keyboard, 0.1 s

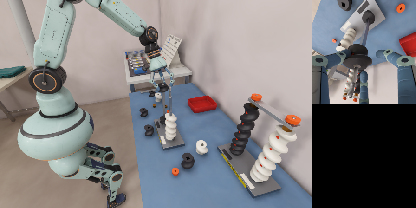R 22 341 678, 26 91 -31, 84 -6 53, 60, tips 0 -39 146, 32 18 146, -33 19 146. Base. Camera 619, -4 56 83, 100 7 0

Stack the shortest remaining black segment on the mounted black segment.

> i3 q1 l1 z4 middle 1 -1 1
